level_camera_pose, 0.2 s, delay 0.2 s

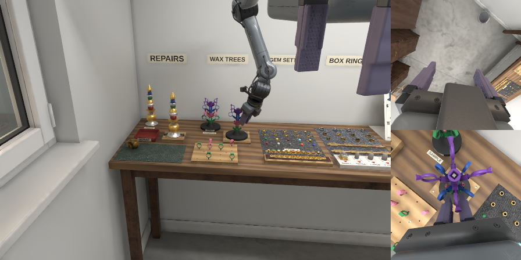R 232 536 1351, -25 88 40, 73 -10 67, 19. L 148 67 314, 0 100 0, -25 0 97, 94. Base. Camera 628, 0 39 92, 100 1 0
R558634588475588540573490567019 L537517329500600500475500597094 B500500500

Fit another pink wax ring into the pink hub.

R560630584478590538572489569023
